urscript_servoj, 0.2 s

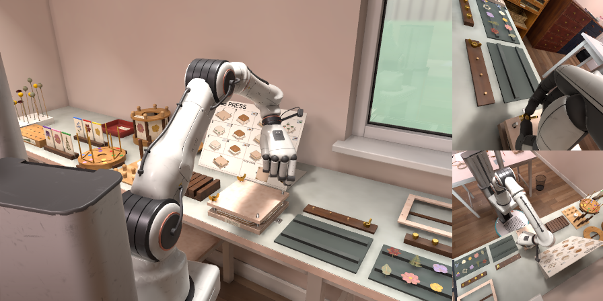R joints 10 45 70 -61 119 106, 605 -193 95, -1 1 -100, -90 -44 0, 3, tips 24 48 154, 26 81 156, 9 64 89, -14 60 80, -31 60 72. Torso joints 477. Base. Camera -449 -326 664, 88 27 -39, 29 -96 -2
servoj([0.1784, 0.7794, 1.2186, -1.0663, 2.0802, 1.8510])
rq_move(250)
set_thumb([0.024, 0.048, 0.154])
set_index([0.026, 0.081, 0.156])
set_middle([0.009, 0.064, 0.089])
set_ring([-0.014, 0.060, 0.080])
set_little([-0.031, 0.060, 0.072])
set_torso([0.477])
set_base([0.000, 0.000, 0.0000])

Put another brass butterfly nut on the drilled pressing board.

servoj([0.1837, 0.7668, 1.2667, -1.0026, 1.9834, 1.9168])
rq_move(255)
set_thumb([0.025, 0.054, 0.152])
set_index([0.027, 0.076, 0.154])
set_ring([-0.015, 0.060, 0.079])
set_little([-0.031, 0.059, 0.072])
set_base([0.000, 0.000, -0.0002])
